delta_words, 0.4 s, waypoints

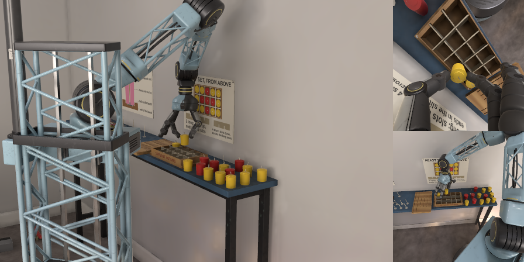R -53 502 2228, -2 100 -1, -99 -2 15, 34, tips 0 -30 176, 30 101 174, 0 27 178, -30 95 176. Camera 609, 0 22 98, 100 0 0

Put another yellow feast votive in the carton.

R left 14 down 6 away 22 ccw 5 close 15t500507498i500500500m500489497r500500500
